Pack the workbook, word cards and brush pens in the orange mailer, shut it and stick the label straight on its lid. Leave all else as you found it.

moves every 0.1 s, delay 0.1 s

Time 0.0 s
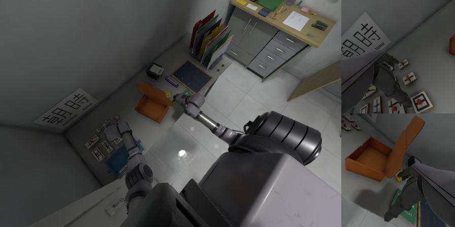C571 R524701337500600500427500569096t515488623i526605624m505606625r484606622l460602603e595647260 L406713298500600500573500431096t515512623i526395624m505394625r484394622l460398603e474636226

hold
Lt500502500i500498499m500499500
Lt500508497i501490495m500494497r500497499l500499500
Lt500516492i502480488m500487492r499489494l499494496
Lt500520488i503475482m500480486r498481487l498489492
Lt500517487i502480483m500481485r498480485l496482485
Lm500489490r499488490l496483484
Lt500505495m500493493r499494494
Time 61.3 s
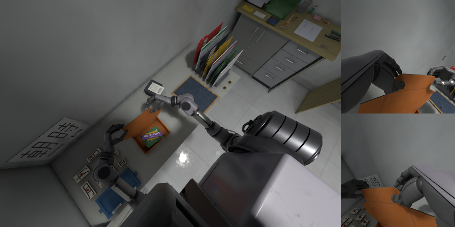C571 R476656311426545450436475572017t515531625i522564625m505562626r488562622l469563610e585650261 L442656282558545568564526428017t515470624i522438626m505438625r488437621l468436609e492652181

Rt500505500i500495500m500494500r501494500l501494500 Lt500496500i499506500m500505500r500505500l501504500
Rt500505500i499493500m500494500r501494500l501494500 Lt500496500i499506500m500505500r500505500l501504500
Rt500505500i499494500m500494500r501494500l501494500 Lt500496500i499506500m500505500r500505500l501504500
Rt500505500i499494500m500494500r500494500l501495500 Lt500496500i499506499m500505500r500505500l501504500
Rt500505500i499493500 Lt500496500i500502499m500505500r500505500l501504500
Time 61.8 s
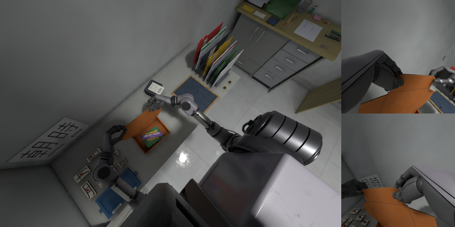C571 R476656312426545450436475572001t515538625i521556626m505553626r489553622l471554610e585650261 L442656282558545568564526428003t515463624i521446626m505445625r489445622l470443609e492652181

Rt500506498i500496498m500499499r500496499l501496499 Lt500497499i500504499m500501500r501506500l501506500
Rt501514494i499493496m500498497 Lt501489496i499508497m500501498r500505500l501507500
Rt502521490i499489494m500496496r500498500 Lt502482492i499512495m500502497
Rm500495497 Lt502481492i499514494m500503498r500502500
R502500500502500501500t502519492i499488495m500494498r500497499 L501500499501500501500m500503499
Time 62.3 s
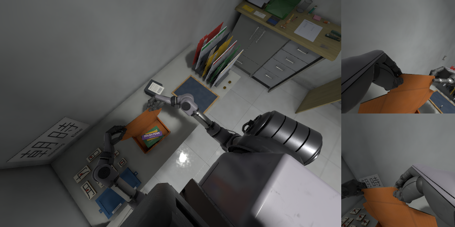C571 R476656311426545450436475573000t515541624i521555625m505552625r489549622l471550609e585650261 L442656282558545568564526428000t515460623i521446626m505448624r489451622l471450609e492652181

R507500494508501505500r500495498 L505501492505500506500i499515494r500504498l500501500
R512502487514501509500 L511502486510499512500m500503499
R513504486516501511500 L512504485513499516500
R510504490517501511500 L509504489514498516500
R507505492518502511500 L506505492513498516500
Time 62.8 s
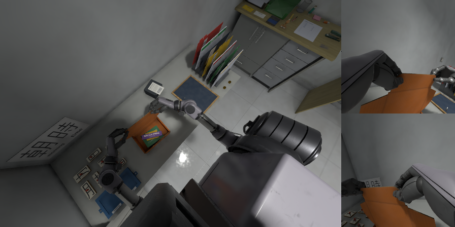C571 R480657307419544462442450565000t516541624i521555625m505551625r489547621l471550609e594648257 L446657277548543576558550435000t516460623i521446626m505449624r489453621l472451609e497652171

R507506492517502511500 L507507492513498516500r500501500
R507508491517502512500 L507509492513498516500
R507509492517502512500t501517493i499485495r500499499 L507510493514498516500
R506511493517502512500 L507510493514498516500t499485494i499518493m500503498
R506511493517502511500t499515494i499483493r500498499 L506511493514498516500
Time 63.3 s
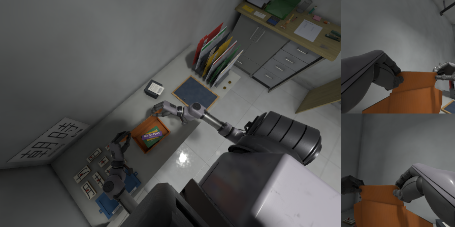C571 R483659304410536476457425550000t517543623i521558626m505552625r489547621l471550609e602645261 L449658274535536586544575451000t518458622i521444627m505448624r489453621l472451609e496651163

R505511495517503512500 L505512494514497515500t497487495i498520492m500505498r500502499
R505513495517503512500t498513495i499482493m500493496 L505514495514497515500
R506517493517504513500 L507518493514497515500
R508521490516504512500t499511496i499488496m500494497 L509522491513496514500t498490496i499514495m500504498
R507523491512504508500t500505498i500497499m500498499r500498499 L508524492510496511500t500496499i500504499m500502499r500503499
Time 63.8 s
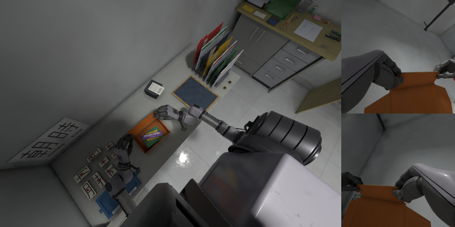C571 R485664301403521490477406526000t516541624i521554626m505553626r489548622l471550609e600646263 L451664271523521595523594474000t516459623i521446626m505447625r489449623l472451609e491650161

R505523493506503504500t501501499i500503500m500499500r500499499 L506523495505496507500t501499499i500498500m500500499r500503499
R502522496500502499500m500499499r500497499l500501500 L504523498499497501500i500496500m500500499r500504498l500499500
R503520498494500495500t501503499i500504501m500499499r500495498l500502500 L502521496494499495500t501498499r500505498l500498500
R513510504489497491500t502504499i500503501m500499499r501493497 L495510487489503489500i500497501m500501499r501507497
R524499510484494488500t503503498i500504500m500500498r501493497l499504500 L486499477486506486500t502497498i500496500m500501498r501509497l499496500
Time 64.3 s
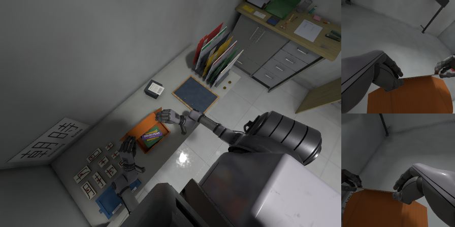C571 R489673300402520494479405525009t515535625i521558626m505561629r488556624l471551609e598647261 L452672268519520596522594476009t515465624i521443626m505440627r488438626l471450609e491650160

R526495515482493488500t502499498i501506499m500504498r500500497l498507500 L481495476487507484500t502502499i501493500m500498498r500504497l498492500
R520495519482494490500t499492500i501506500m500507498r499511499l498510500 L478496483488506483500t500508500i501489500m500494499r499492498l498489500
R515497522483494491500i500504500m500506499r499511500 L476497488489505483500t499508501i501494499r499492499
R514499521483495492500t498495501l498507501 L477498489489505484500i500499499r499493499l499493500
R514500520483495492500 L479500489489505484500t499501501l499495500
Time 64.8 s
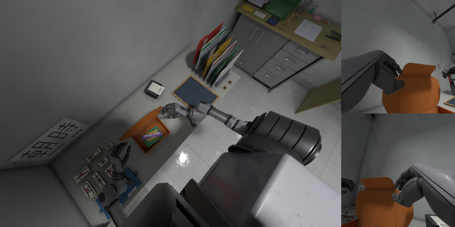C571 R499671308408532476460421546018t516531624i522564626m505565625r488563622l469562609e610640270 L443671259535532588541579455020t516470624i522434626m505436625r488438622l469439609e483647150

R511501519483496492500m500499500r500501500 L479501492490505484500
R507502519482496492500t500499500l500501500 L479503495490504484500t499500500
R504505519481497493500 L481505498491503483500
R501507517482498493500 L483506501491502483500
R497508516482499494500 L485508504491501482500
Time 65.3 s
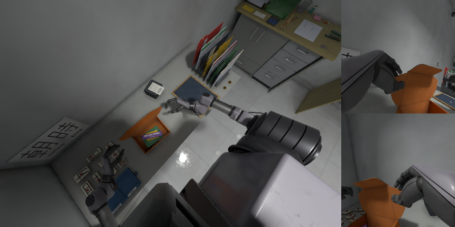C571 R503673318416534458446447566020t515529624i522564626m505564625r488564622l468565610e614634282 L432673256553533578558553438020t515470624i522435625m505436625r488435622l468435609e472645148

R495509515481499494500 L485509507491500482500
R493510515481500494500 L487510509492500482500
R493511514481500494500 L487511509492500482500
R492511515481500494500 L487511509492500482500
R493511515481500494500 L486511509492500482500
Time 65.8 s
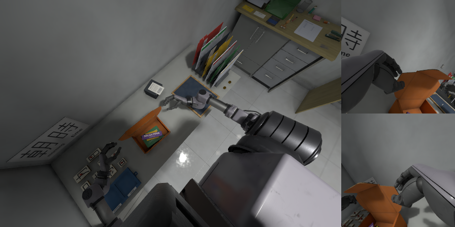C571 R500678324419527448442475577020t515529624i522564626m505564625r488564622l468565610e609637284 L426677259562526574569525433020t515471624i522435625m505436625r488435622l468435609e470646154

R493510514482500494500 L487510509492500483500
R496507508488500496500 L492506506495500489500
L497503502
hold
hold
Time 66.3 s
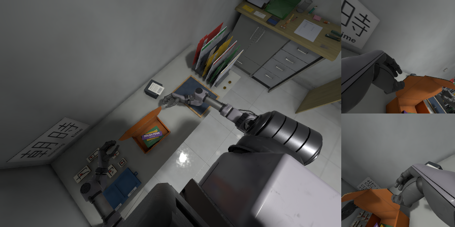C571 R498681328421521443441495580020t515529624i522564626m505564625r488564622l468565610e604639285 L422680262567520572572505431020t515471624i522435625m505436625r488435622l468435609e467647161

R492500495499503499500 L507500507499498499500
R483500489498505498500 L513500515497495498500
R480500485497506498500 L517500518497494497500
R481499487497506498500 L515499517498494498500
R488499492 L510499511499496499500
